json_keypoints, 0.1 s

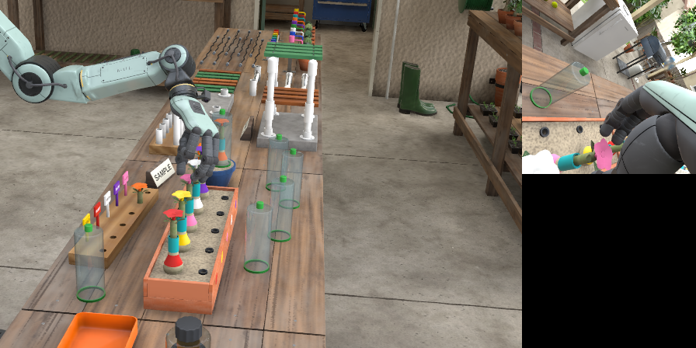R 760 -24 205, -13 -34 -93, 82 -56 9, 46, tips 19 24 149, 31 89 150, 8 89 150, -13 48 79. Base. Camera 1270 -1466 817, -22 90 -37, 97 25 5
{"arm": {"points": [775.5, 16.6, 317.3, 733.2, -5.0, 202.3, 787.5, -42.3, 208.3], "thumb": [19.0, 23.5, 148.9], "index": [31.0, 88.8, 150.1], "middle": [8.2, 88.7, 149.5], "ring": [-13.2, 48.1, 79.4]}, "base": [0.0, 0.0, 0.000]}

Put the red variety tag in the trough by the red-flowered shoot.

{"arm": {"points": [762.0, 17.6, 336.8, 720.2, -6.6, 222.1, 775.6, -41.7, 228.3], "thumb": [19.2, 23.6, 148.9], "index": [31.0, 88.7, 149.6], "ring": [-13.2, 48.0, 79.5]}, "base": [0.1, 0.0, 0.000]}
